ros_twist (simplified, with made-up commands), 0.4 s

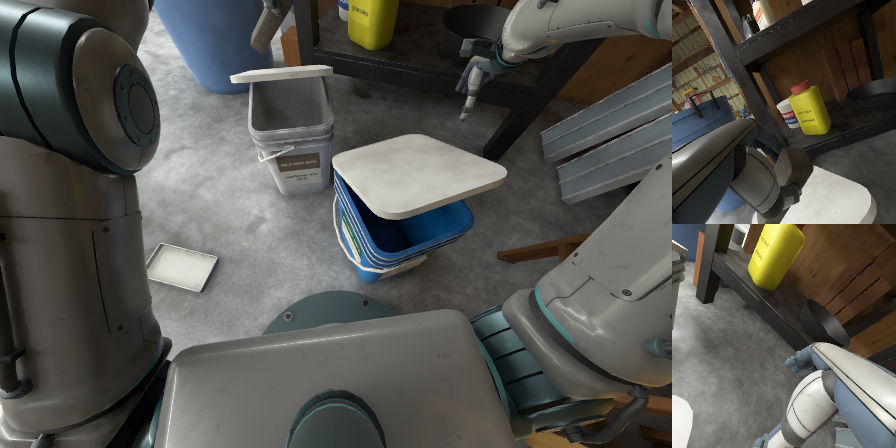R 606 -394 448, 0 1 -100, 94 -33 0, 93, tips 15 -10 122, 21 103 119, 4 105 123, -13 105 119, -28 101 98. L 753 28 612, 25 -35 -90, -92 21 -34, 34, tips 15 -23 122, 21 -72 123, 5 -72 124, -12 -67 119, -28 -66 108. Camera 114 -8 798, 47 -6 -88, -13 -99 0

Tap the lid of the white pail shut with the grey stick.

right_twist: {linear: {x: 0.000, y: 0.000, z: 0.000}, angular: {x: 0.00, y: 0.00, z: 0.00}}
right_gripper: {position: 0.093}
right_thumb: {thumb_x: 0.000, thumb_y: 0.000, thumb_z: 0.000}
right_index: {index_x: 0.000, index_y: 0.000, index_z: 0.000}
right_middle: {middle_x: 0.000, middle_y: 0.000, middle_z: 0.000}
right_ring: {ring_x: 0.000, ring_y: 0.000, ring_z: 0.000}
right_little: {little_x: 0.000, little_y: 0.000, little_z: 0.000}
left_twist: {linear: {x: -0.033, y: 0.003, z: -0.077}, angular: {x: 0.00, y: 0.00, z: 0.00}}
left_gripper: {position: 0.019}
left_thumb: {thumb_x: 0.000, thumb_y: 0.000, thumb_z: 0.000}
left_index: {index_x: 0.000, index_y: 0.000, index_z: 0.000}
left_middle: {middle_x: 0.000, middle_y: 0.000, middle_z: 0.000}
left_ring: {ring_x: 0.000, ring_y: 0.000, ring_z: 0.000}
left_little: {little_x: 0.000, little_y: 0.000, little_z: 0.000}
